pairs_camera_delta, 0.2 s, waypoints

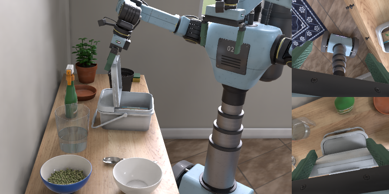R -144 -135 1303, -40 83 38, -1 -41 91, 102. L 237 -164 1067, -6 91 41, -78 -30 55, 110. Camera 678, 6 -91 -41

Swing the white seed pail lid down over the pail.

R: position x=+45 y=+5 z=+3 rotation rx=+0.1 ry=+0.4 rz=-0.6 | L: position x=+0 y=+0 z=+0
